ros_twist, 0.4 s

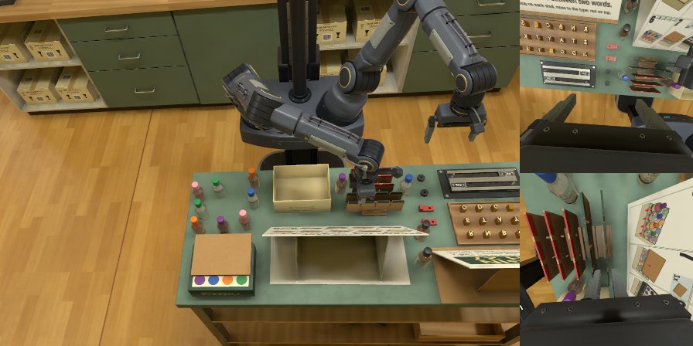R 455 180 100, 0 0 -100, 100 1 0, 19. L 382 413 290, 0 0 -100, 0 -100 0, 110. Base. Camera 1120 -7 1255, -55 -10 -83, -2 99 -10

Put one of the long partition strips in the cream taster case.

right_twist: {linear: {x: 0.007, y: -0.006, z: -0.058}, angular: {x: 0.00, y: 0.00, z: -0.02}}
right_gripper: {position: 0.019}
left_twist: {linear: {x: 0.000, y: 0.000, z: 0.000}, angular: {x: 0.00, y: 0.00, z: 0.00}}
left_gripper: {position: 0.110}
cmd_vel: {linear: {x: 0.000, y: 0.000}, angular: {z: 0.000}}
